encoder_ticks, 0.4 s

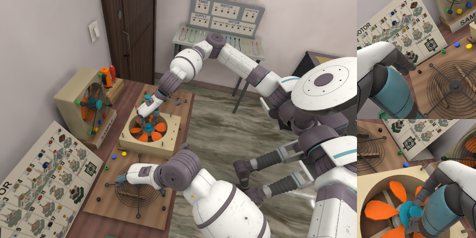R joints 144 52 -104 104 77 -58 42, 820 -192 930, -1 0 -100, 96 28 -1, 9, tips 21 37 153, 25 78 155, 9 55 79. L joints 132 45 -79 94 77 -73 30, 863 164 1017, 0 0 -100, -94 34 0, 119, tips 22 14 152, 30 -130 154, 6 -130 154. Torso joints 271. Base. Camera 860 443 1697, -20 -64 -74, -98 17 11
3686,2637,868,3236,2923,1383,2528,9,21,37,153,25,78,155,9,55,79,3555,2563,1151,3120,2922,1222,2392,119,22,14,152,30,-130,154,6,-130,154,271,0,0,2048

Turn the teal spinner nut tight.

3681,2551,880,3247,2785,1082,3055,0,24,62,145,28,53,146,9,55,79,3556,2563,1151,3119,2923,1222,2392,119,22,14,152,30,-130,154,6,-130,154,270,0,0,2048
